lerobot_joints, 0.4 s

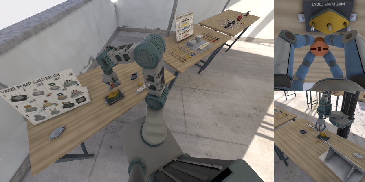R joints 31 -68 9 114 4 51 -23, 501 125 137, 10 3 -99, 53 85 8, 34, tips 0 -27 157, 27 0 157, 0 26 157, -26 0 157. Torso joints 578. Base. Camera 5 134 719, 51 -23 -83, -41 -91 0
{"j1.pos": 30.5, "j2.pos": -68.1, "j3.pos": 9.2, "j4.pos": 113.8, "j5.pos": 3.9, "j6.pos": 51.1, "j7.pos": -23.4, "grip.pos": 21, "thumb_x.pos": 0.0, "thumb_y.pos": -26.9, "thumb_z.pos": 156.9, "index_x.pos": 27.1, "index_y.pos": 0.0, "index_z.pos": 157.2, "middle_x.pos": 0.0, "middle_y.pos": 26.3, "middle_z.pos": 156.9, "ring_x.pos": -26.1, "ring_y.pos": 0.0, "ring_z.pos": 156.9, "t1.pos": 578.4, "forward.pos": 0.0, "left.pos": 0.0, "turn_left.pos": 0.0}

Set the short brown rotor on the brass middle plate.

{"j1.pos": 27.3, "j2.pos": -67.2, "j3.pos": 12.8, "j4.pos": 113.4, "j5.pos": -0.2, "j6.pos": 53.8, "j7.pos": -17.9, "grip.pos": 12, "thumb_x.pos": 0.0, "thumb_y.pos": -13.1, "thumb_z.pos": 151.0, "index_x.pos": 5.3, "index_y.pos": 0.0, "index_z.pos": 146.4, "middle_x.pos": 0.0, "middle_y.pos": 5.5, "middle_z.pos": 147.0, "ring_x.pos": -6.4, "ring_y.pos": 0.0, "ring_z.pos": 147.0, "t1.pos": 578.5, "forward.pos": 0.0, "left.pos": 0.0, "turn_left.pos": 0.0}
